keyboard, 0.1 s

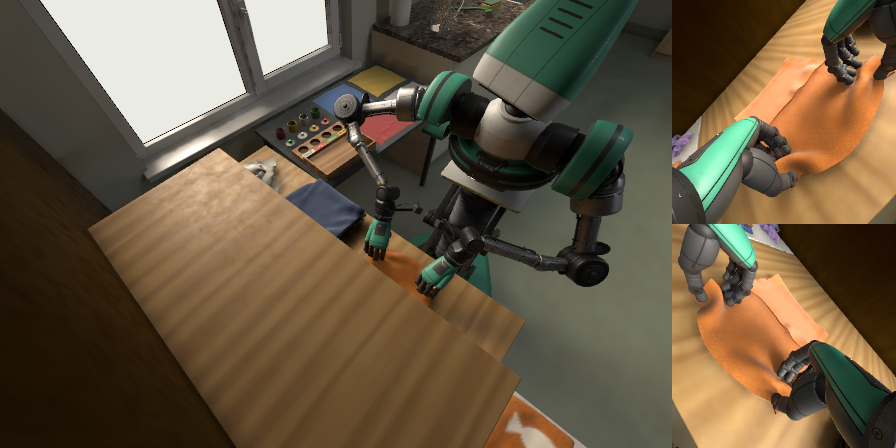R 107 932 536, 1 100 0, -32 0 -95, 24, tips 14 25 124, 21 65 126, 4 64 125, -12 59 122, -27 63 109. L 242 932 415, -1 100 0, 85 1 53, 26, tips 14 -23 125, 21 -64 125, 4 -64 125, -12 -62 122, -28 -67 110. Base. Camera 949, -5 81 58, 100 6 0

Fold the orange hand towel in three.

R> s1 x8 thumb 1 2 0 index 0 -1 0 middle 0 -2 0 ring 0 -2 0 little 0 -2 0 L> a1 s1 x9 thumb 0 -1 0 middle 0 1 0 ring 0 2 0 little 0 2 0
